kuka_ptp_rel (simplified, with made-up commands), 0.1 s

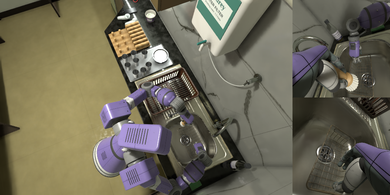R joints 50 36 -24 89 63 -79 -59, 508 -225 815, 9 -17 -98, 27 95 -14, 40, tips 15 19 124, 24 74 125, 6 75 125, -10 40 66. L joints 86 26 -49 112 66 -87 11, 467 -14 1053, 0 -1 -100, -52 86 -1, 14, tips 15 -31 124, 23 -60 125, 6 -60 125, -10 -44 56. Torso joints 448. Base. Camera 129 -167 2293, 12 33 -94, 91 -40 -2

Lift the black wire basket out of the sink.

R: PTP_REL {A1 2.34, A2 -0.43, A3 -1.37, A4 -4.32, A5 1.41, A6 -2.22, A7 -4.70}
L: GRIP(0.0)
